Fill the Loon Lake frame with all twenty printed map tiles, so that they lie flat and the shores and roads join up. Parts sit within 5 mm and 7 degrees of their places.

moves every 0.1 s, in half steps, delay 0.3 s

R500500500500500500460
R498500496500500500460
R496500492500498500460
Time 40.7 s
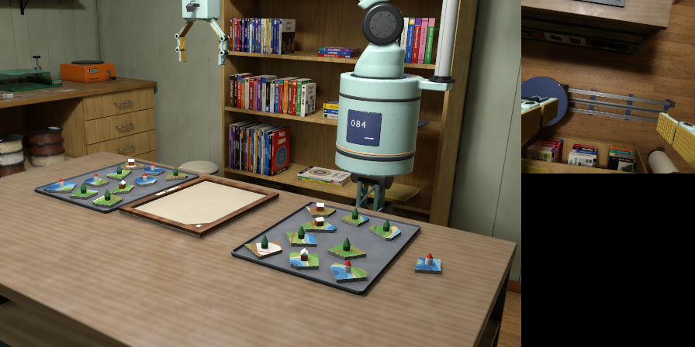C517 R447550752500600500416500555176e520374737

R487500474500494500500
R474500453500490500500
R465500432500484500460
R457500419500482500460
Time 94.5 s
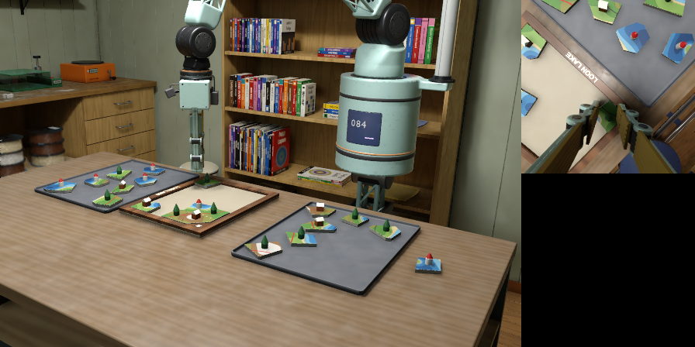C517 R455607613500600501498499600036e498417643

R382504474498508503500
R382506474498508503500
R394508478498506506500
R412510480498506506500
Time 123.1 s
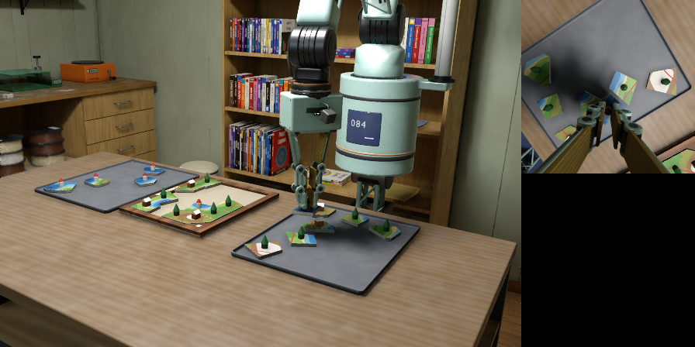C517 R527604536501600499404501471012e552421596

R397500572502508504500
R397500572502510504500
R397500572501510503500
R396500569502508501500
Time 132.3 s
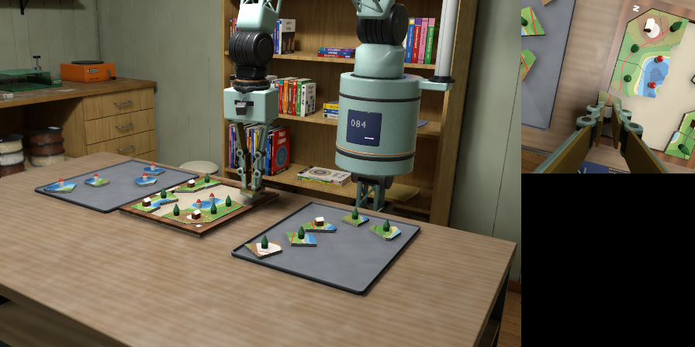C517 R496610579501600500412501548013e524417616

hold
hold
R500502500
R500502500
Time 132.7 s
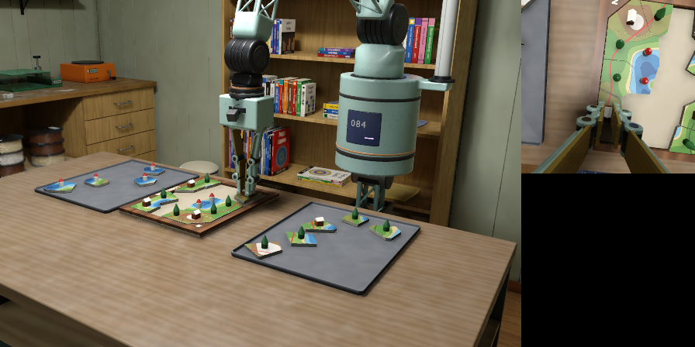C517 R493613579500600500418500557013e522420615

R500508500
R500512500
R498514499
R499512497
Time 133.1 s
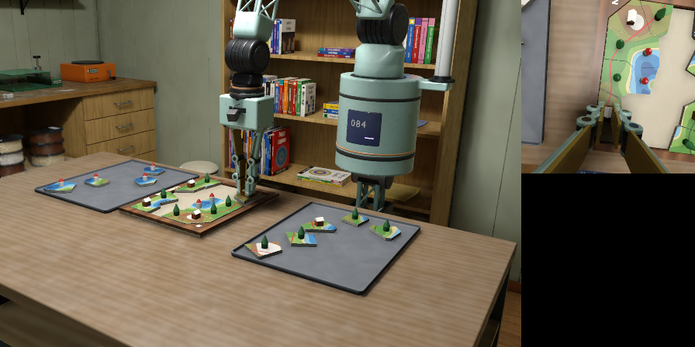C517 R493613579500600500418500557013e522420615

hold
hold
hold
hold
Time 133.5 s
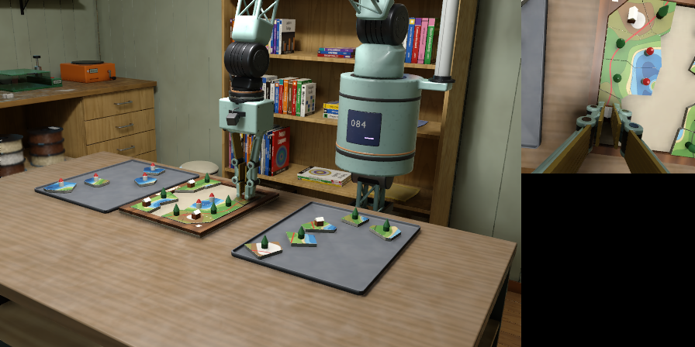C517 R493616579500600500418500557013e521422614

R500502500500498500516
hold
R500500500500500500500
hold
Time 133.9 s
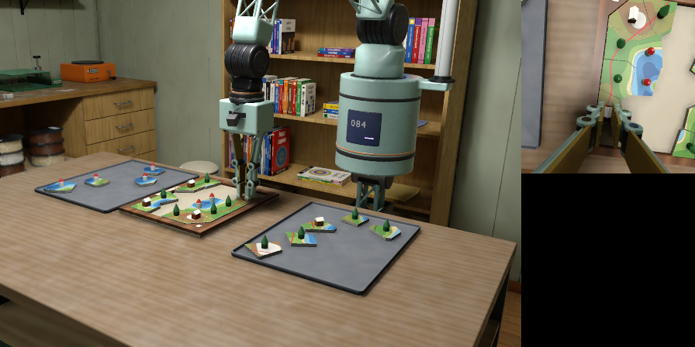C517 R493616579500600500417500557013e522422614

hold
hold
R500488500
R500476500500500500503
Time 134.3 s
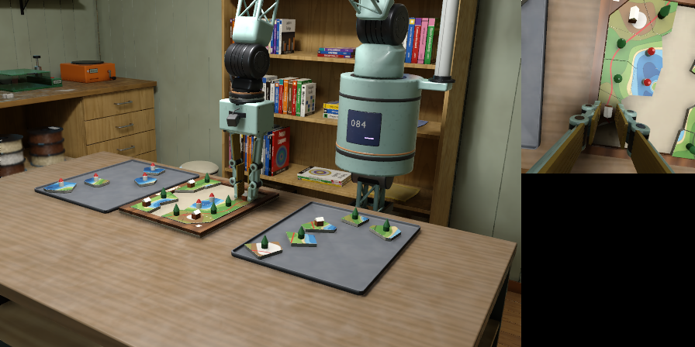C517 R493616579500600500417500556029e522422614

R500462500
R501460496
R504470476500496500500
R507486451500490500500
R514496417501484498500
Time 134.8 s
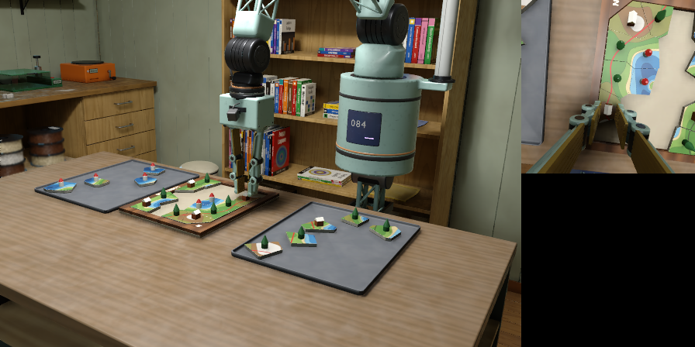C517 R493612579500600500417500556029e523419615

R516498392500478500500
R521502376500476500500
R521502371499476502500
R522500369497474501500
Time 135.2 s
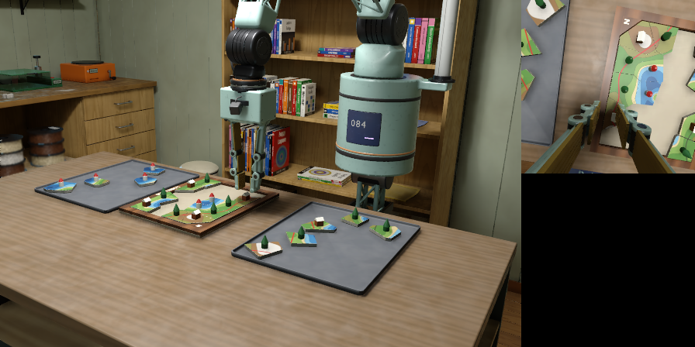C517 R495607569500600500414500551032e527418613

R521500371497474501500
R521504371496474499500
R520506373494476501500
R519508384494478501500
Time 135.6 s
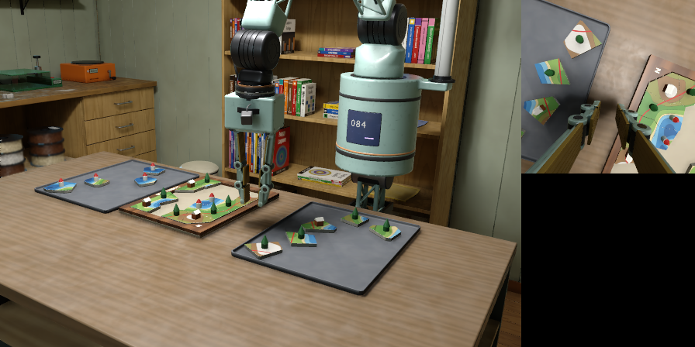C517 R499607543500600502406500534032e535427600

R517508402494482501500
R510508436494488501500
R504504466494492501500
R501504488
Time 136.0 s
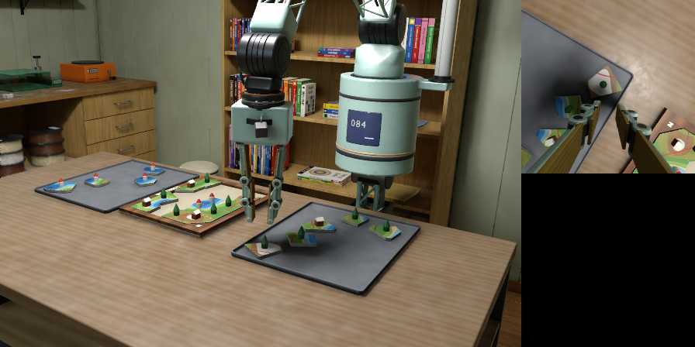C517 R504608516500600502401500517032e541440589

R498502496
hold
hold
R500506500
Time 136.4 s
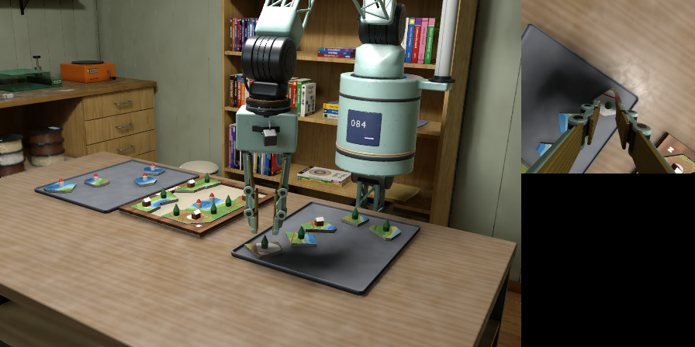C517 R505609507500600501401500510032e543445585

R500516500
R500530500
R500540500
R500534500
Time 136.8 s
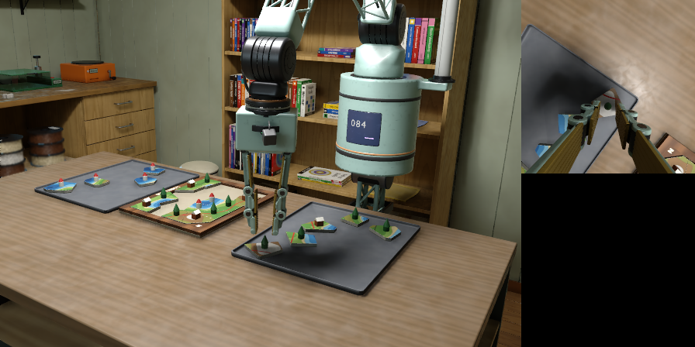C517 R505609507500600500401500510032e543445585

R500522500
R500508500
hold
hold
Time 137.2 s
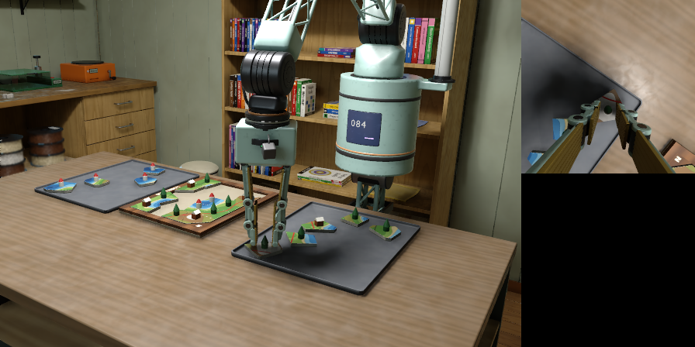C517 R505616507500600500401500510032e542450584

R500498500500500500468
hold
hold
hold
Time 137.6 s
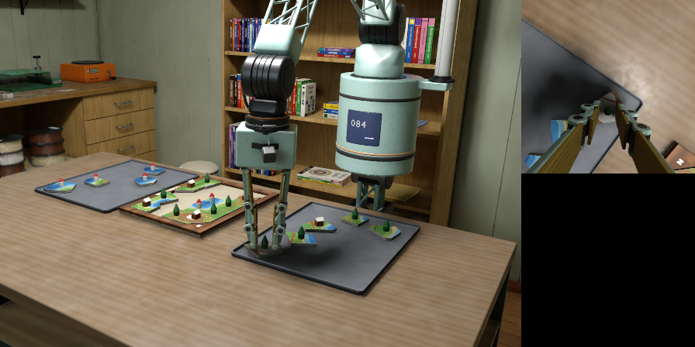C517 R505617507500600500401500510032e542451583

hold
hold
hold
hold
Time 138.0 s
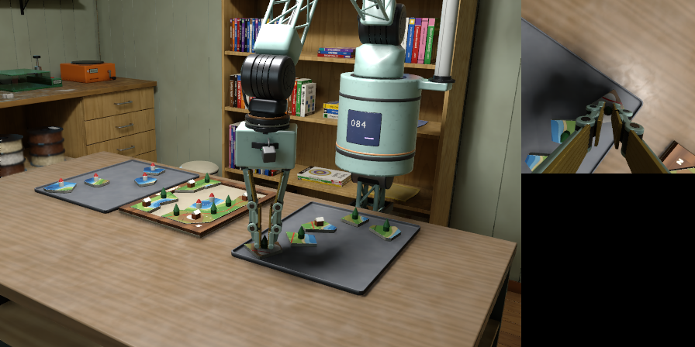C517 R505617507500600500401500510015e542451583

R500488507500502500500
R498472520500506500500
R496452551500514500500
R492446582500522500500
R491450608501528498500
R489464624502532497500
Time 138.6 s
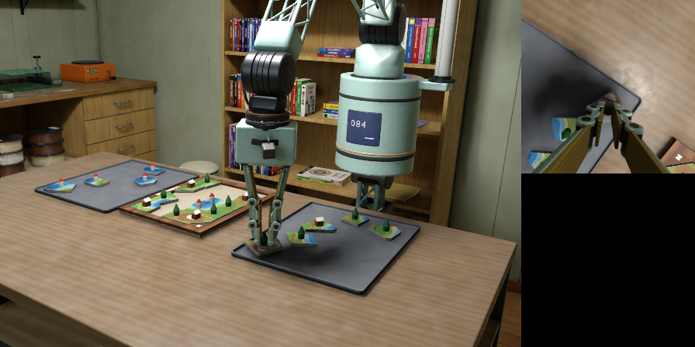C517 R505615509500600500401500512014e542447585

R490482630505534496500
R489494631507536497500
R488500630507536497500
R488502630506534499500
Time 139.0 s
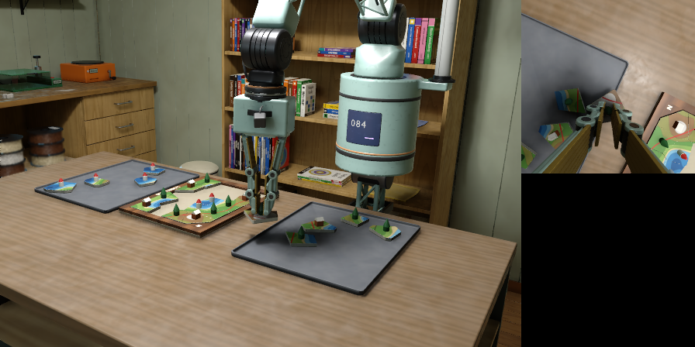C517 R503605530499600497405500531014e540428597

R489500631504534498500
R489502631504534498500
R489500629506534499500
R490502620507532497500
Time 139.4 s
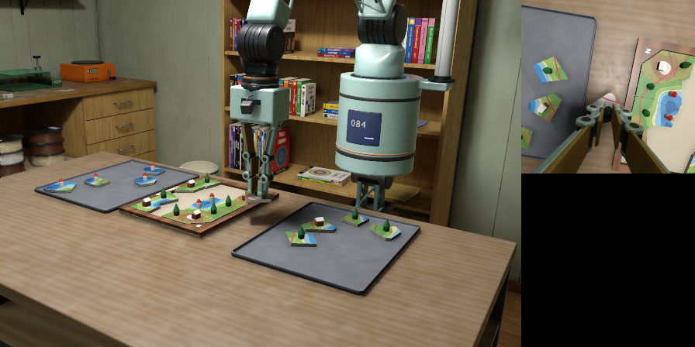C517 R501604557499600498416501554014e534417608

R492510592506526499500
R494520564506518499500
R499530533506510499500
R499536512
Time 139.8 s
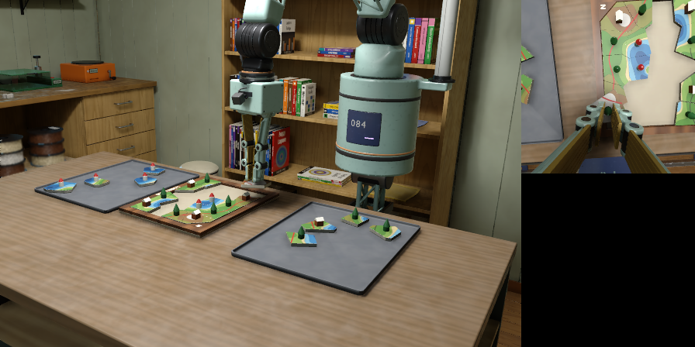C517 R499604584499600498432501573014e527410620

R499534502
R498524499
R500512500
hold
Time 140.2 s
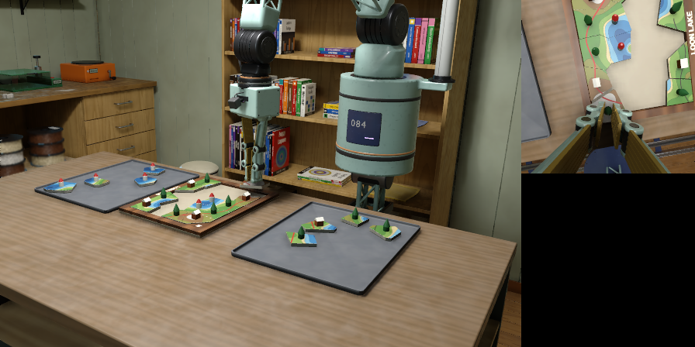C517 R498609593500600500439500579014e522413621

hold
hold
R500502500
R500504500
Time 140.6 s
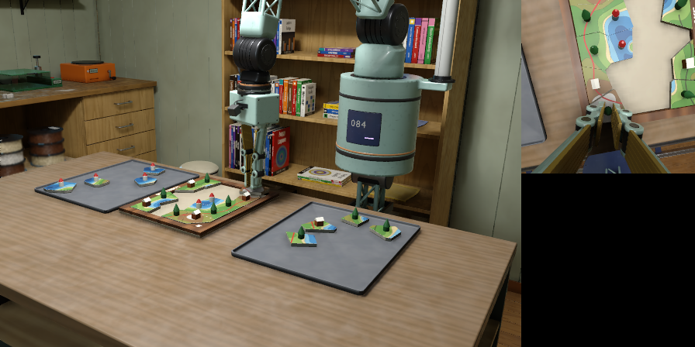C517 R498613593500600500439500579014e521416619

R500508500
R500512500
R500514500
R501514498
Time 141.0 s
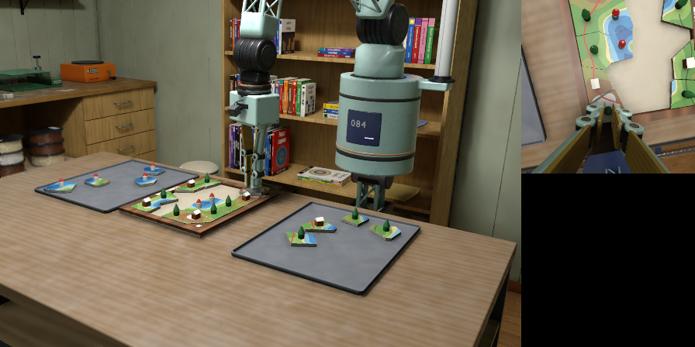C517 R498613593500600500439500579014e521416619

hold
hold
hold
R500502500500500500515
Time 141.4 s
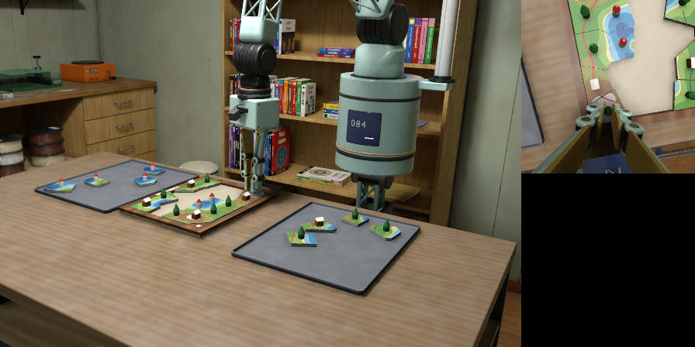C517 R498616592500600500439500579014e520418618

hold
hold
hold
R500500500
hold
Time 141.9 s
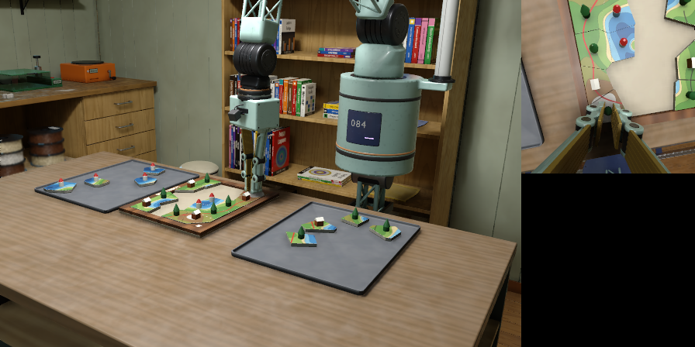C517 R498616592500600500439500579014e520418618

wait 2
R500488500
R500474500500500500503
R500462500
R501460496500496500500
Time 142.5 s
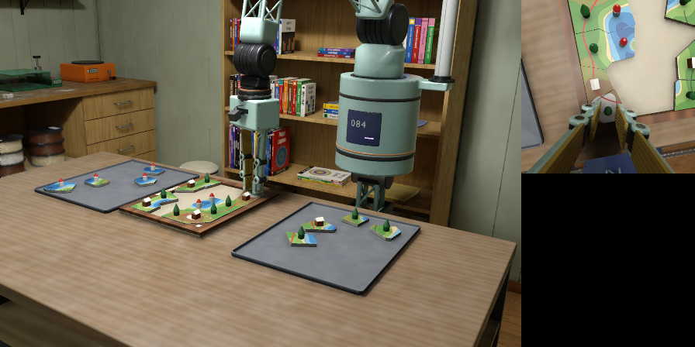C517 R498616592500600500439500579029e520418618

R506470480500486500500
R516484460500474500500
R526496431500456500500
R536498410500440500500
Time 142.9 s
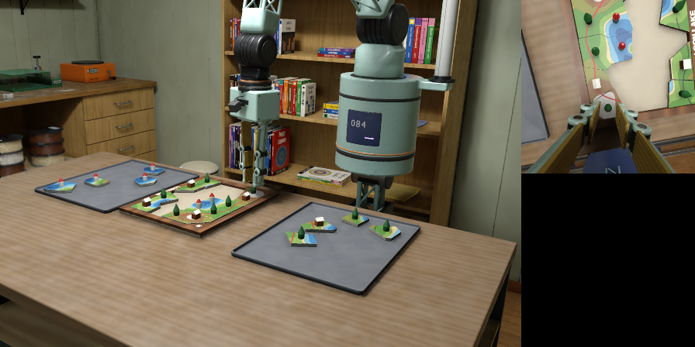C517 R498609592500600500438500578032e523413621

R541500395500430500500
R542502390500428500500
R542502390498428499500
R542500390497428498500
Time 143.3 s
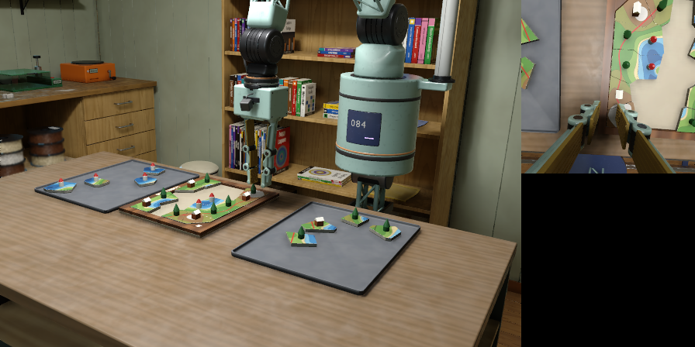C517 R503607579500600500417500556032e530413615

R544500392497428498500
R544500392496428499500
R542502390496428499500
R541504395496430499500
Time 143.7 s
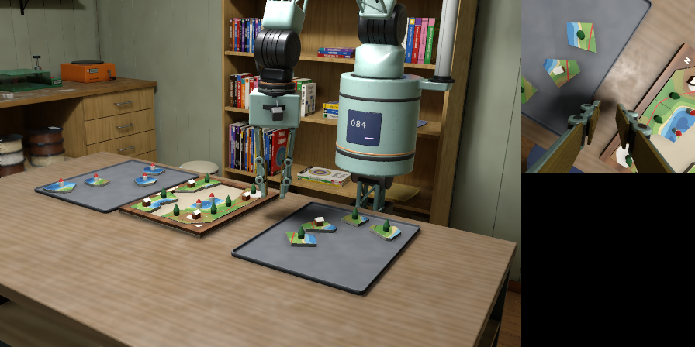C517 R512607556500600501400500506032e540419603

R537508404496436499500
R531506420496446499500
R520506446496464499500
R509506470496482499500
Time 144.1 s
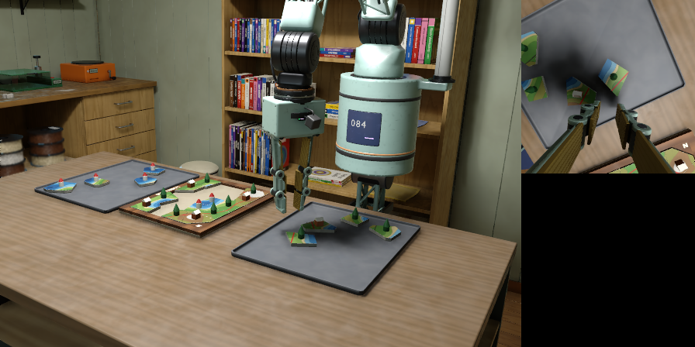C517 R521607533500600502411501455032e549426593

hold
hold
hold
R500500500
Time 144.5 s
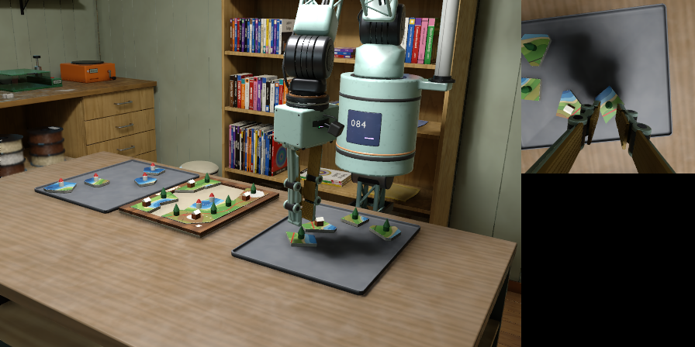C517 R526609521500600501428501431032e554432588

hold
R502506501
R501514503
R500530500
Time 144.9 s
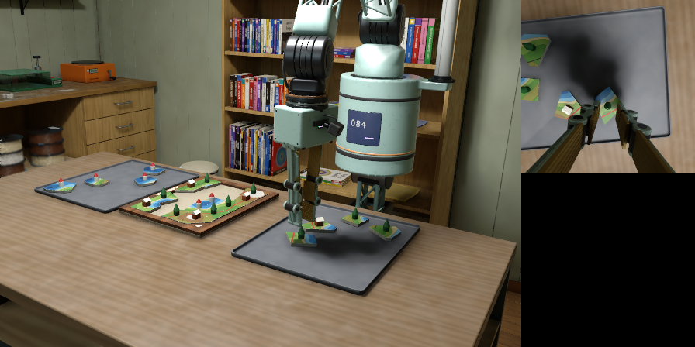C517 R526609520500600500428500431033e554431588

R500540500
R500536500
R500522500
hold
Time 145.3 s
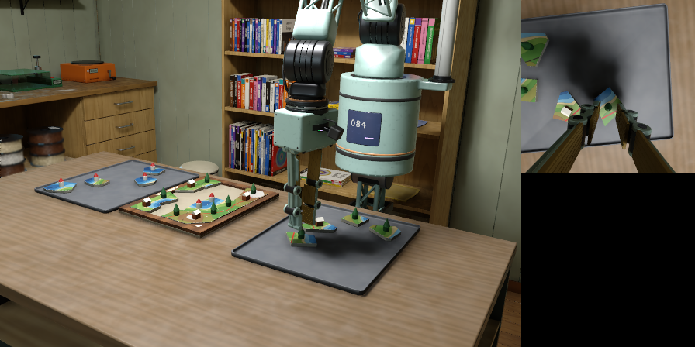C517 R526612521500600500428500431033e553434587

R500502500
hold
R500500500500500500468
hold
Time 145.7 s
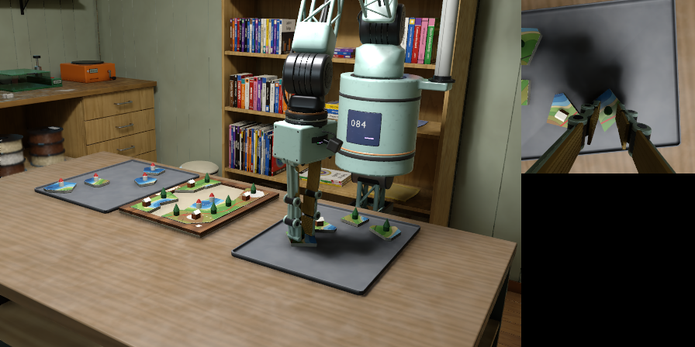C517 R526617521500600500428500431032e552437585

hold
hold
hold
hold
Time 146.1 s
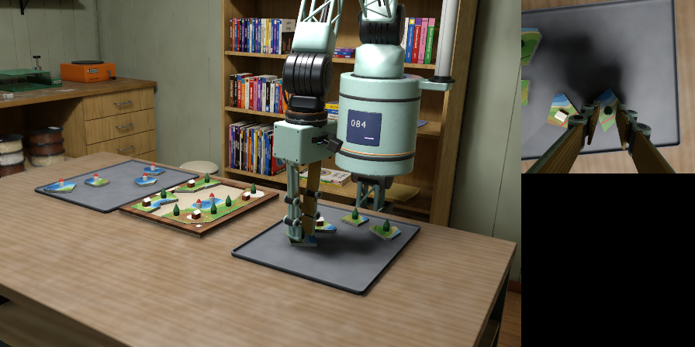C517 R526617521500600500428500431028e552437585

hold
hold
R499486502
R497472505500504500500
R488454521500516500500
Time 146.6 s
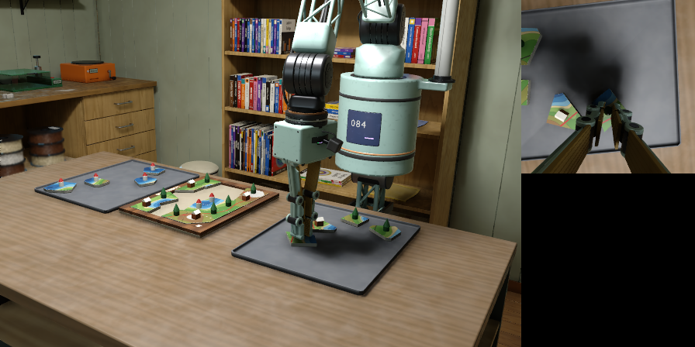C517 R526617521500600500428500431014e552437585

R476448542500532500500
R459450569501552498500
R444464595501570498500
R436484606501582498500
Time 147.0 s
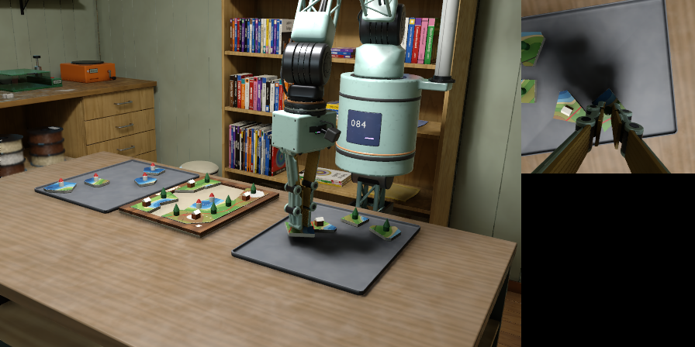C517 R524611523500600499422499437014e552433588

R434494613504586498500
R436500614506586499500
R434502613506586499500
R434500613504586501500
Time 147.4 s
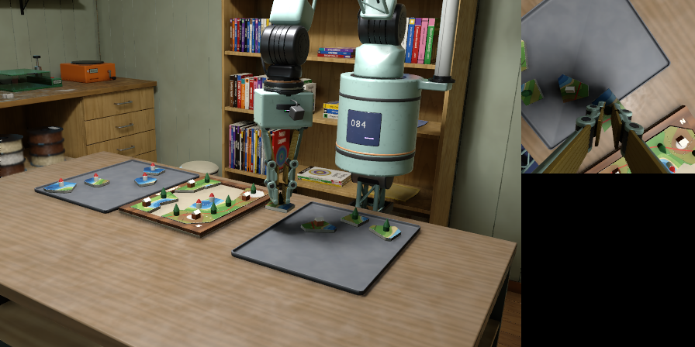C517 R513604543500600498401500485014e545421599

R433500614504586501500
R434500613504584501500
R434502613503584499500
R434510613503586499500
